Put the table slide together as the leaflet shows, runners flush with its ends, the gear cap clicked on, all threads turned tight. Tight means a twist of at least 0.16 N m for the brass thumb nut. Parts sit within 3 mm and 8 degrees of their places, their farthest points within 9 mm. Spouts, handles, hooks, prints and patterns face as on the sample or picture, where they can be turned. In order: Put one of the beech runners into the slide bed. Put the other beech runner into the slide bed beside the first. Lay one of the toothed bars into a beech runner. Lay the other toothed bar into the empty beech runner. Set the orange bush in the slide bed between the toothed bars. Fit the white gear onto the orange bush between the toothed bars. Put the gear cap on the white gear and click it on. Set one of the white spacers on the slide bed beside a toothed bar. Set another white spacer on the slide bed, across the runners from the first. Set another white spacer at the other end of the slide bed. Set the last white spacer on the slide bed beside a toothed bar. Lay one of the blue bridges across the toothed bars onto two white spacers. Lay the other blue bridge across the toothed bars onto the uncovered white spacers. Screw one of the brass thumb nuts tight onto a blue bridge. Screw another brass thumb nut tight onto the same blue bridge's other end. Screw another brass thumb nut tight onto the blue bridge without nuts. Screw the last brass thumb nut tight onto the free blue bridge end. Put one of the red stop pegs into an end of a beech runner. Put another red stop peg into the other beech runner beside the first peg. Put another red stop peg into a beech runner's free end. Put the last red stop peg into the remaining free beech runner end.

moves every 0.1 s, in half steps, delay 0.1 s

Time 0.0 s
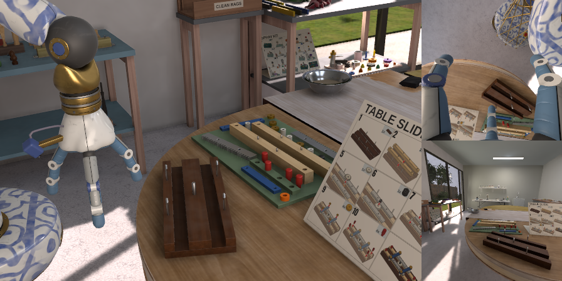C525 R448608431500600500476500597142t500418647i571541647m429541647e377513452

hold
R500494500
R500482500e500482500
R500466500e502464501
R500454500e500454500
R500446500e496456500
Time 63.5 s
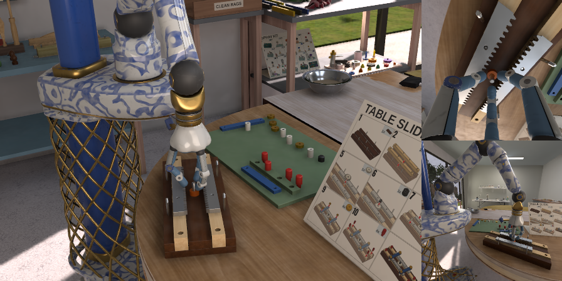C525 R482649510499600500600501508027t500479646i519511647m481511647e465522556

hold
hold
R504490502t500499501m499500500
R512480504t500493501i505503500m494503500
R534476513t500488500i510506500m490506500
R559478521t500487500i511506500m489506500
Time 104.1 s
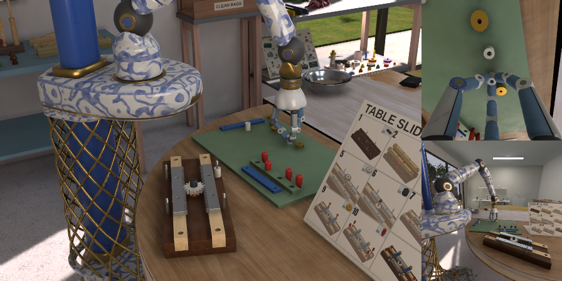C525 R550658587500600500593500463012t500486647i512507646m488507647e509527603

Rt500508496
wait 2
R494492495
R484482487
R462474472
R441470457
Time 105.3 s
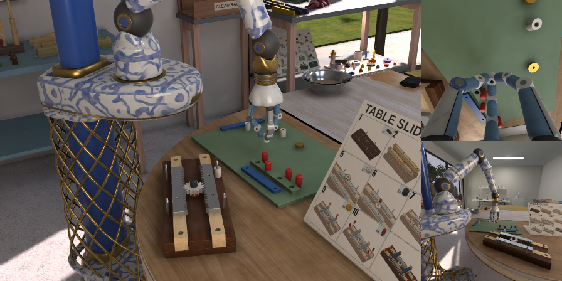C525 R529649572500600500593500464011t500487646i512507646m488507647e496515593

R409474432500498500500
R409476432
R411476433
R411474433501498503500
R409474432
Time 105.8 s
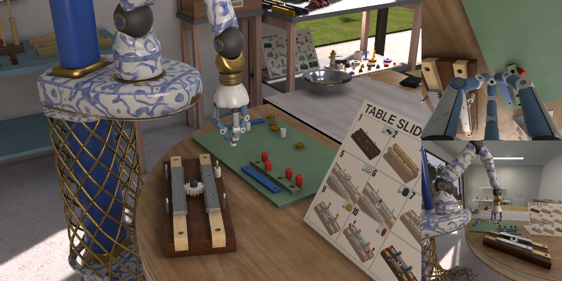C525 R505642554501600500594499465011t500487646i512507646m488507647e479508583

R409476432499498502500
R410480435
R409482432
R409486432
R416496435499498502500
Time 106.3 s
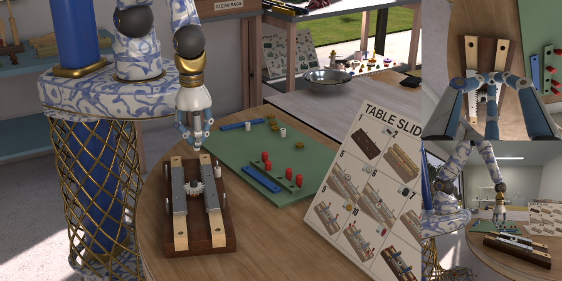C525 R481636537500600501594500467011t500487646i512507646m488507647e464505576

R429506446i490496495m511492494
R453514465
R474518480
R492514494
hold
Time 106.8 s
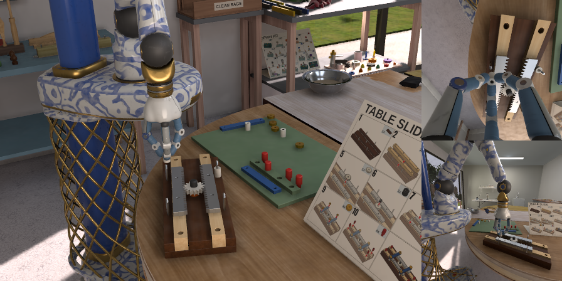C525 R465638525500600501595501468011t500487646i512507646m488506647e456508568

hold
R500498500
R500500500
R498500504
R497502510
R496502512498500499500
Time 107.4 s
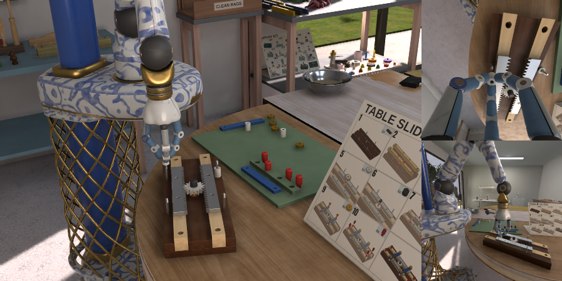C525 R465639526499600500595501467011t500487646i512507646m488506647e456508569

R499504511
R498504508
R500508504
R499510502
R500510500i491494494m512493493
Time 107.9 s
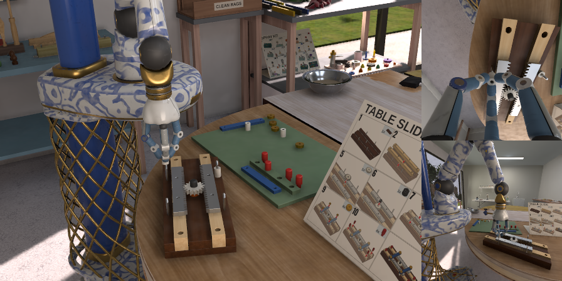C525 R465640528500600499595500467011t500487646i512507646m488506647e456508569

R500510500
R500510500
R500512500
R500510500
R500510500
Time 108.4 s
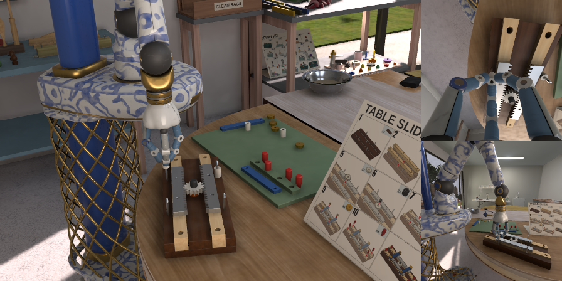C525 R465643528500600500595500467011t500487646i512506646m488507647e457510566

R500510500
R500512500
R500510500
R500510500
R500510500i491496496m511493494
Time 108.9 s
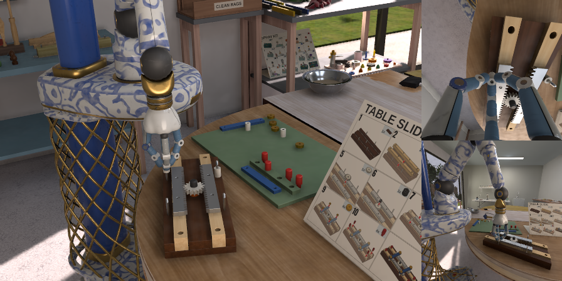C525 R465646528500600500595500467011t500487646i512506646m488507647e457512564

R500510500
R500510500
R500508500
hold
hold
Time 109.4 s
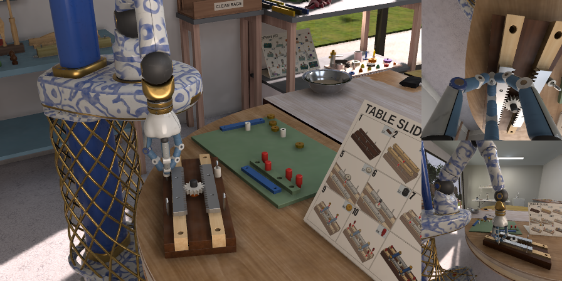C525 R465649528500600500595500467011t500487646i512507646m488507647e458513563

hold
Rt500505498i495497498m506496497
R500500500t500501500i499500500m501500500
Rt500499500i501500500m499500500
Rt500498500i501501500m499501500
Rt500498499i502501499m498501499
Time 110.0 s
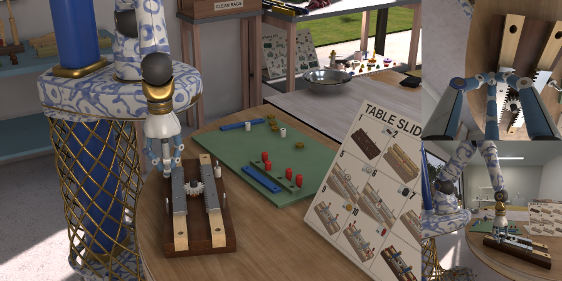C525 R465649528500600499595500467014t500485647i514508647m487508647e458513563

Rt500497499i502501499m498501499
Rt500497500i503502500m497502500
Rt500497500m497502500
hold
hold
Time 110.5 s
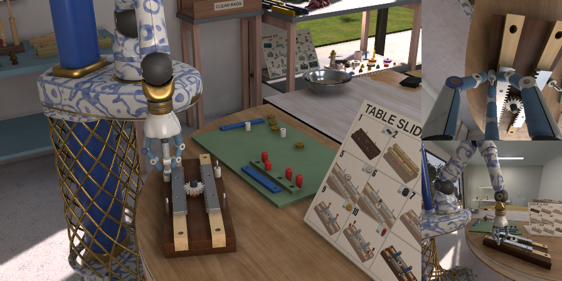C525 R465649528500600499595500467021t500482646i516509646m484509647e458513563

Rm499500500
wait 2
R501490503
R506478505
R521464520
R540458536
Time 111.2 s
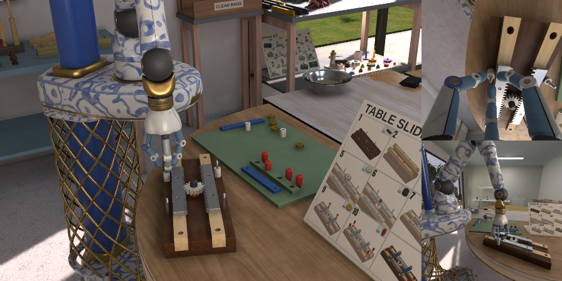C525 R466646529500600499595500467023t500481646i517510646m483510647e458511565

R560464555
R572478565500502500500
R580490572
R582498573502502501500
R582504573
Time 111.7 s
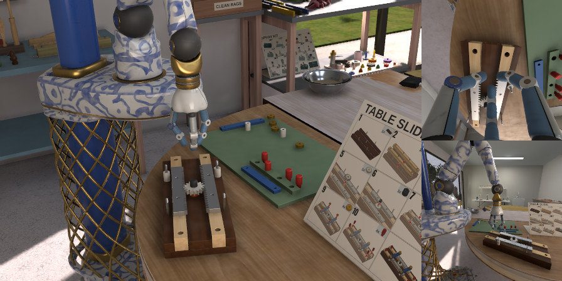C525 R483639544499600499594500466023t500481646i517510646m483510647e466505577

R582508573
R582508573e554506540
R581510574501502498500e553508542
R581510574e549510540
R580510572e546512541
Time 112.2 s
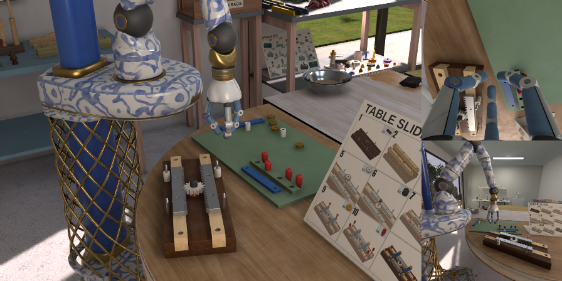C525 R505642563499600499594500465023t500481646i517510646m483510647e480506588

R580510572e546516543
R580512572503502499500e546518543
R580512572e544520542
R580512572
R580514572
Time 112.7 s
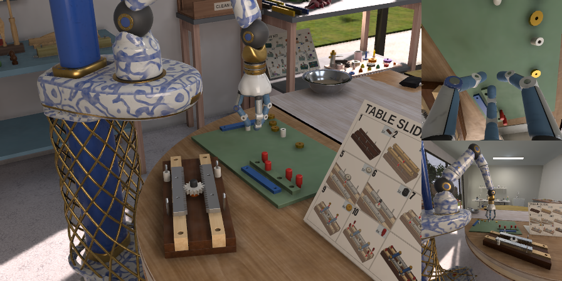C525 R529645583499600500593501464023t500481646i517510646m483510647e494511603

R580516572501502498500
R573518564
R560520555
R540518536
R523516521
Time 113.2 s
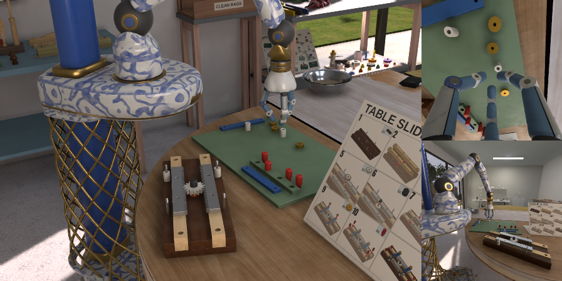C525 R545649598499600500593501463023t500481646i517510646m483510647e503518611

hold
hold
R500500500
R500500500
R500502500
R500512500
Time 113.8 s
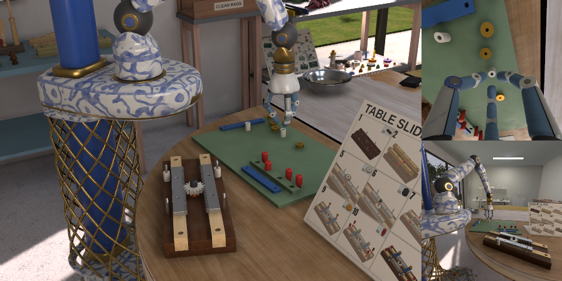C525 R547651599500600500593500463023t500481646i517510646m483510647e505520613

R500524500
R500528500
R500526500
R500520500
R500514500
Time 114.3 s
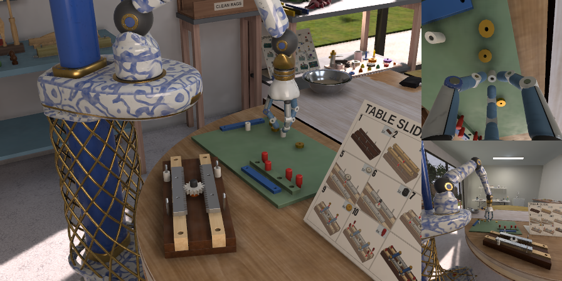C525 R547656599500600500593500463023t500481646i517510646m483510647e508524612

R500506500
hold
hold
Rt500504500i496498500m504498500
hold
Rm504497500
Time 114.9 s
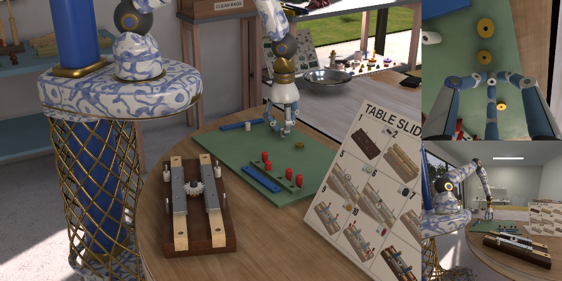C525 R547658599500600500593500463022t500481646i516509646m483510647e509525612

Rt500504500i496498500m505497500
Rm505497500
Rt500500501i500499500m501499499
Rt500502499i496497498m505497497
Rt500506497i491495495m509495495
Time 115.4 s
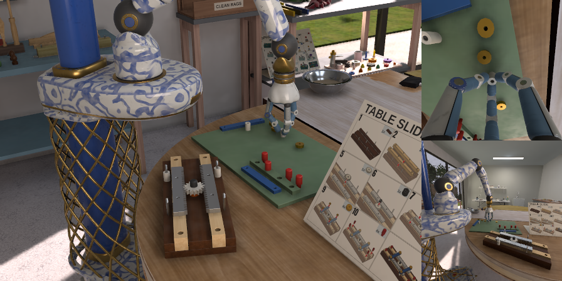C525 R547658599500600500593500463013t500485647i513507647m488507648e509525612

Rt500508495i488494493m511494493
Ri489495494m511494494
hold
Rt500507497m510495495
hold
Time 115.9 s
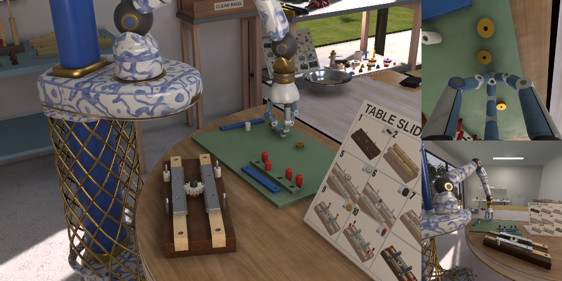C525 R547658599500600500593500463011t500486645i512507646m488506646e509525612

hold
R499490497
R496480491
R487470469
R477466444
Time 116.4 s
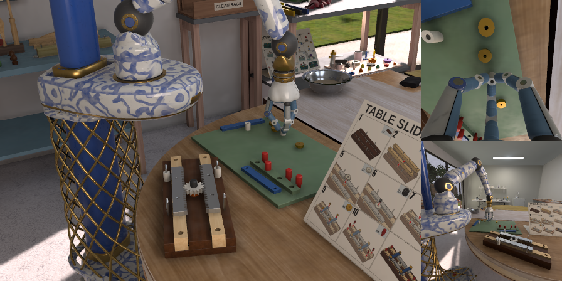C525 R547655598500600500593500464011t500486646i512507646m488506646e507522610

R468466421
R463470410
R459476403
R460480402500498500500
R459482399
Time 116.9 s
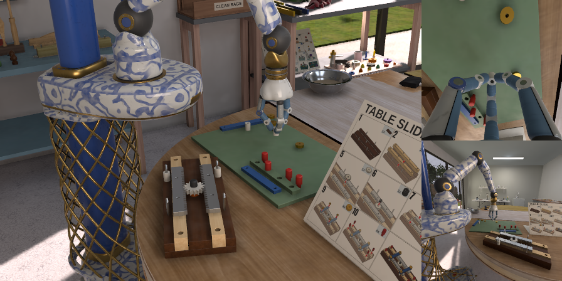C525 R538648579500600500593500463011t500486646i512507646m488506646e500517599

R459484399
R458486401
R458486401499498502500
R458486401
R459486399
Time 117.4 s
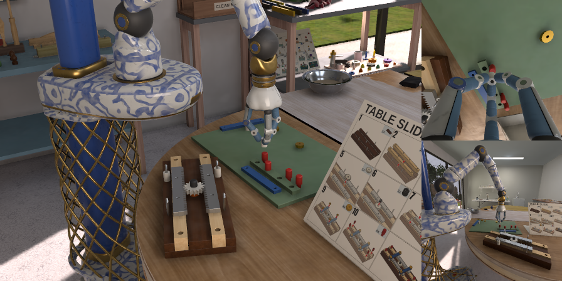C525 R527644553500600501594500465011t500486646i512507646m488506646e492516585

R461486400
R460486402i490494495m510496495
R460488402498498499500
R459488399
R459488399
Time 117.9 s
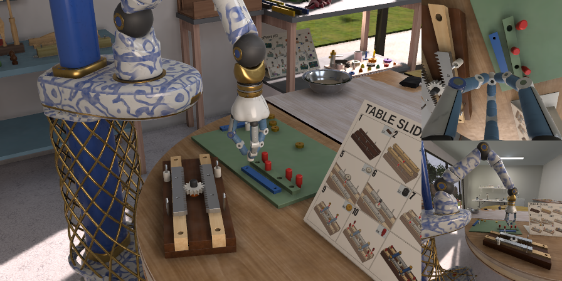C525 R515640525500600501594500466011t500486646i512507646m489506646e483520569

R458488401e481526457
R458490401
R459492403
R463496410
R469502424498498499500
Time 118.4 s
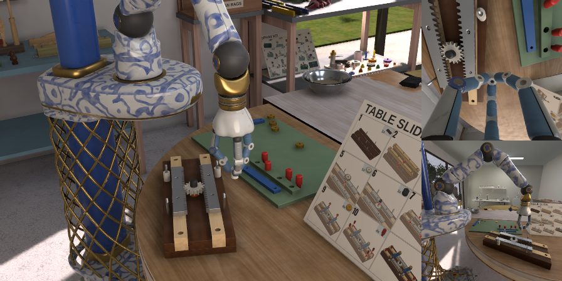C525 R505638501500600501594500466011t500486646i512507646m489506646e478526559

R478506446
R487508469
R495506488
hold
R500500500
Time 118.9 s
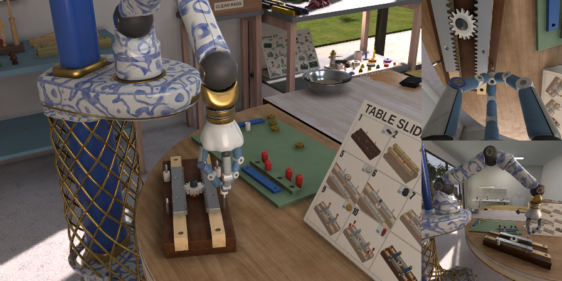C525 R500639489500600500594500467011t500486646i512507646m489506646e475533553

hold
hold
R500500504499500502500
R500502509
R500502513499500502500
R501504512i489494493
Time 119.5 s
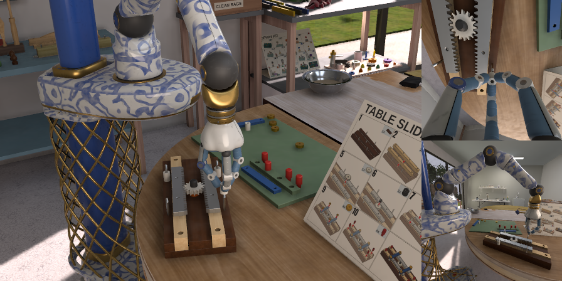C525 R500639491499600500594501467011t500486646i512507646m489506646e476532554

R502506505
R499510502
R500510500
R500510500t500506497i491495495m508497496
R500510500t500504498i493496497m506498497
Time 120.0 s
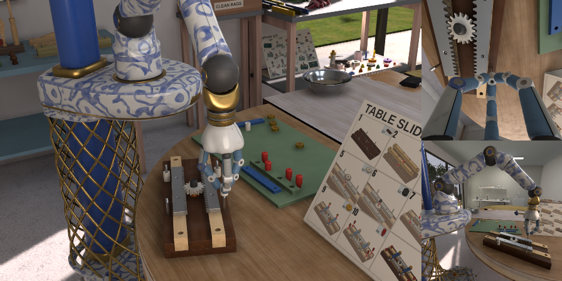C525 R500641491499600499594501467011t500486646i512506646m489506646e476532554

R500512500
R500510500
R500510500i492496496m506497497
R500510500
R500510500
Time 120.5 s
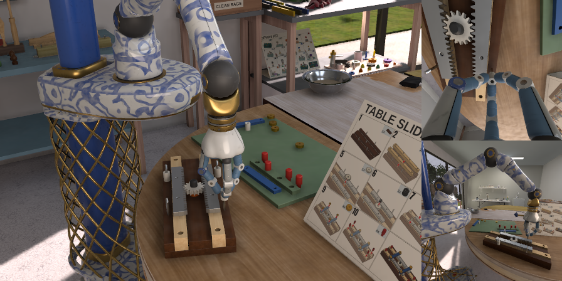C525 R500644491499600499594501467012t500486646i512507646m488507646e477534553

R500510500
R499510502
R500510500
R500510500
R500510500
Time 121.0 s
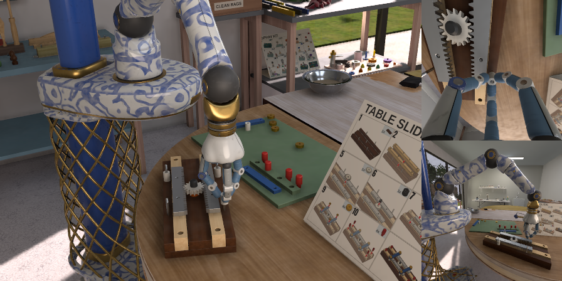C525 R500647491499600500594501467012t500486646i512507646m488507646e477535552

R500508500
hold
R500502500
hold
hold
Rt500503499i495498498m504498499
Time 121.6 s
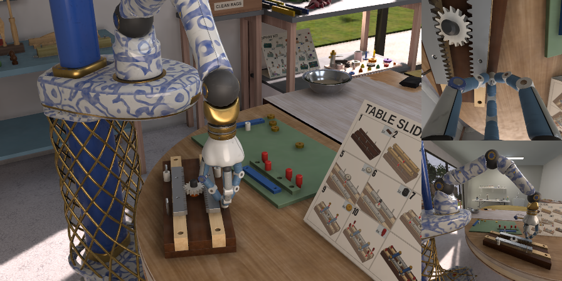C525 R500649491499600499594501467012t500486646i512507646m488507646e477536551

Rt500501500i499500500m501500500
Rt500499500i501500500m499500500
Rt500498500i502501500m499501500
Rt500497499m498501499
Rt500497500i502501500
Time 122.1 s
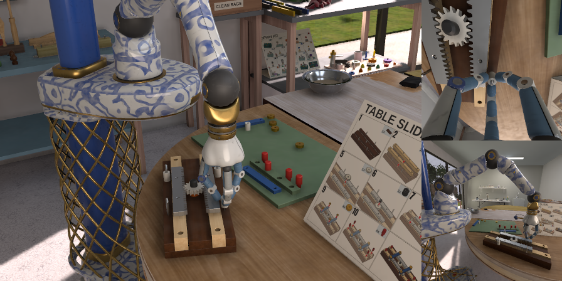C525 R500649491499600499594501467015t500484646i514508646m487507647e477536551

Ri502501500m497502500
Rt500498501i502501500m497502500
Ri502501500
hold
Rt500498500
hold
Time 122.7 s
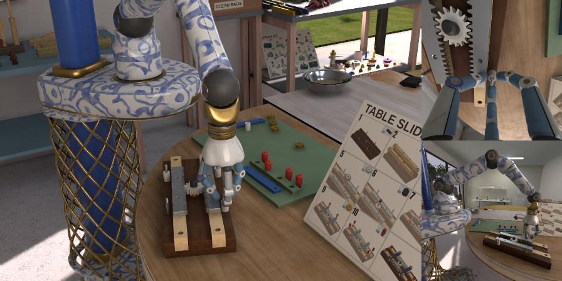C525 R500649491499600499594501467023t500481646i517509646m483509646e477536551

hold
R499488502
R502472505
R504452522
R508442547
R512446575
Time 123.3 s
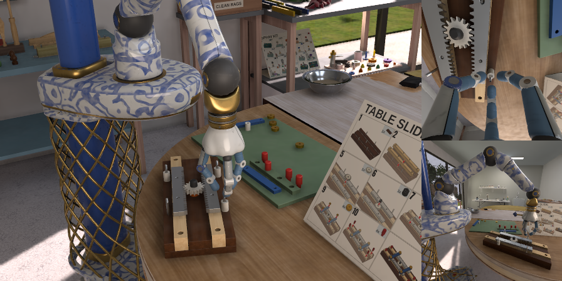C525 R501640496499600499594501467023t500480646i517510646m483510646e476529556

R516462598
R519480610502502501500
R519492615
R518502616
R519508615
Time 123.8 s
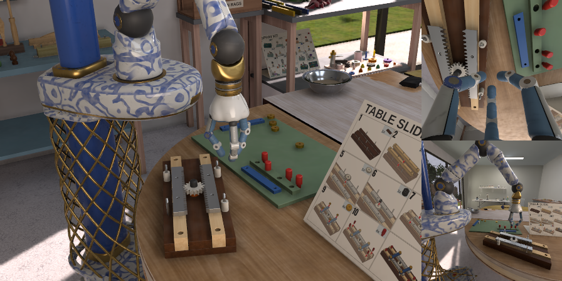C525 R505635520499600499594500466023t500480646i517510646m483510646e477516569

R520512615
R520514613502502501500
R518514612
R519514615
R519512615
